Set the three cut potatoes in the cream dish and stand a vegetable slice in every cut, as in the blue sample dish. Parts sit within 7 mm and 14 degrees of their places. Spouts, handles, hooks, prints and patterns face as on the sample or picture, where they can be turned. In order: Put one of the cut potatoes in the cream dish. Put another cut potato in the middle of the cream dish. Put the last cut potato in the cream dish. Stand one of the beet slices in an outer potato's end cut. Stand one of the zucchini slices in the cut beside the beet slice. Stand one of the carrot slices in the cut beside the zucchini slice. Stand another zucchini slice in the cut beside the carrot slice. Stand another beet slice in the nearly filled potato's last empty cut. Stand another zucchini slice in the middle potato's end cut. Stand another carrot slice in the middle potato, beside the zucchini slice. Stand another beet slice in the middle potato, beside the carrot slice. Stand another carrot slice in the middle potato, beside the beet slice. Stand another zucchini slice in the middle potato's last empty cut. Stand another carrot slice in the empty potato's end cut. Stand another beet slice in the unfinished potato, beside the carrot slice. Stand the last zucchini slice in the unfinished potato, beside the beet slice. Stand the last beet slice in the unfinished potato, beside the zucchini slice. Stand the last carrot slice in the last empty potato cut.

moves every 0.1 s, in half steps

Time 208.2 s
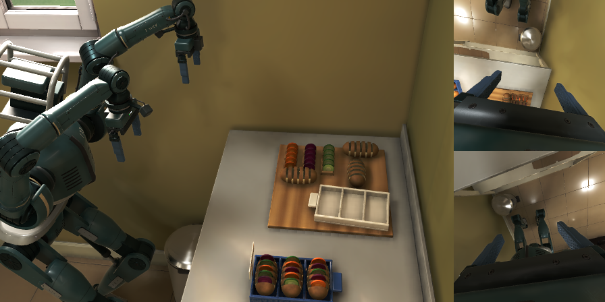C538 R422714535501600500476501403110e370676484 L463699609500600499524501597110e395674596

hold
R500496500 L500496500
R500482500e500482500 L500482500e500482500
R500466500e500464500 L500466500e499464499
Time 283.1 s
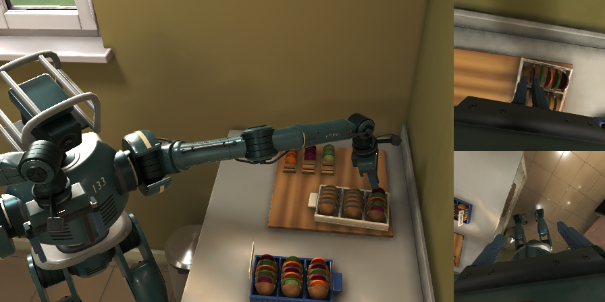C538 R413691425501600500414501450110e340653427 L597760536528596493474500403012e512699513

L467480561503496509500
L456498582504496513500
L454506589504496516500
L454508589504496516500
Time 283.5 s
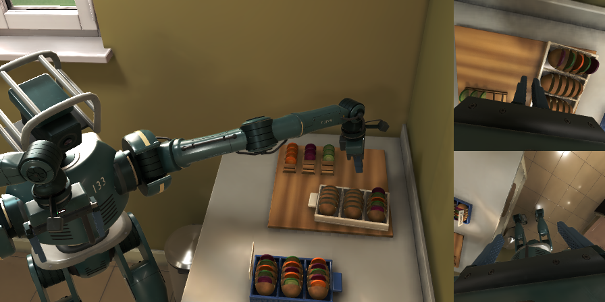C538 R413691425501600500414501450110e340653427 L589760551520598496477500403012e512697519

L453508587504494516500
L452508586504494516500
L454508586504496516500
L454512586502496514500
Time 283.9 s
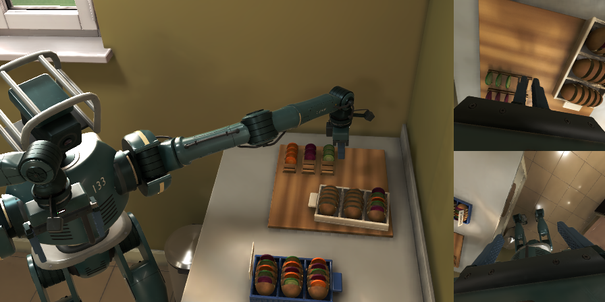C538 R413691425501600500414501450110e340653427 L578762573507600499481500402012e513698529

L458524581502496514500
L464534567502496511500
L479540542
L492540515
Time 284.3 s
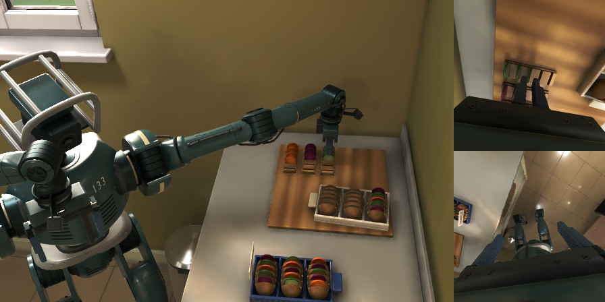C538 R413691425501600500414501450110e340653427 L571769585500600500483500402012e513703538

L498534504
L500524500
L500512500
L500504500
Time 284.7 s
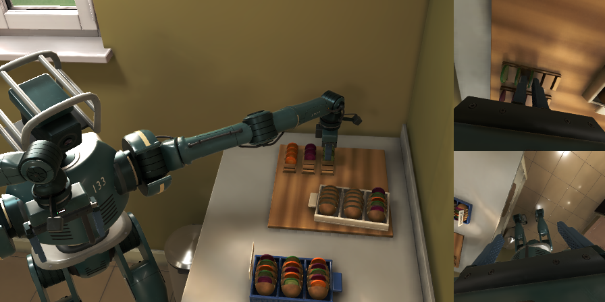C538 R413691425501600500414501450110e340653427 L571774585500600500483500402012e514705539

hold
hold
L500500497500500500497
hold
L500500497500500500497
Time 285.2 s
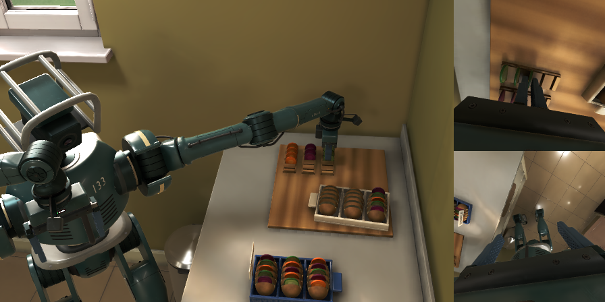C538 R413691425501600500414501450110e340653427 L571774585500600500483500401005e514705538

hold
L500500500500500500497
L500498500
L500490500
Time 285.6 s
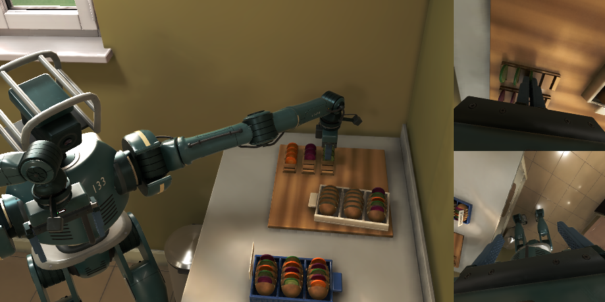C538 R413691425501600500414501450110e340653427 L571774585500600500483500401004e514705538

L500480500500500500505
L500464497
L502450490
L504440466
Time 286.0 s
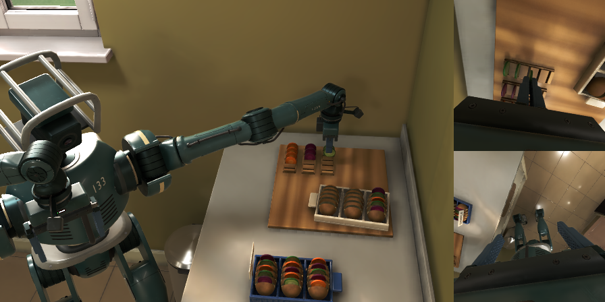C538 R413691425501600500414501450110e340653427 L571765583500600500483500401004e513702537

L506438439500502500500
L510452417500504500500
L510474406500504503500
L512490399500504503500
